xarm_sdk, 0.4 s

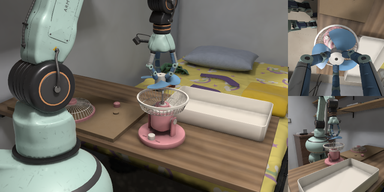R 345 -275 258, 0 0 -100, 72 -69 0, 32, tips 0 -24 146, 22 12 146, -20 11 146. Base. Camera -675 -297 628, 91 7 -41, 8 -100 0
arm.set_servo_cartesian([344.9, -274.8, 257.9, 179.8, -0.1, 46.4])
arm.set_gripper_position(189)
arm.move_thumb(0.0, -23.8, 145.9)
arm.move_index(21.9, 12.2, 146.1)
arm.move_middle(-19.7, 11.2, 145.9)
base.move(0.0, 0.0, 0.0)

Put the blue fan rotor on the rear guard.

arm.set_servo_cartesian([343.6, -285.2, 242.4, 179.6, -0.1, 47.5])
arm.set_gripper_position(100)
arm.move_thumb(0.0, -8.8, 138.8)
arm.move_index(0.9, 1.2, 135.1)
arm.move_middle(-0.7, 2.2, 135.9)
base.move(0.2, -0.2, 0.0)
